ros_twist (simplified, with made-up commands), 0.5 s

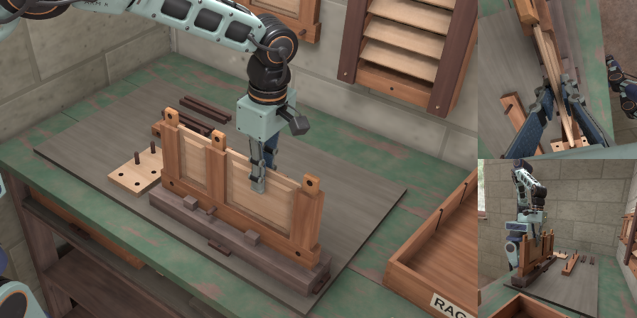R 281 -531 203, -1 0 -100, -95 30 1, 14. Base. Camera -476 -742 878, 74 25 -62, 33 -94 2

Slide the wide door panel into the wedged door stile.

twist: {linear: {x: 0.001, y: 0.000, z: 0.008}, angular: {x: 0.00, y: -0.01, z: 0.00}}
gripper: {position: 0.027}
cmd_vel: {linear: {x: 0.000, y: 0.000}, angular: {z: 0.000}}
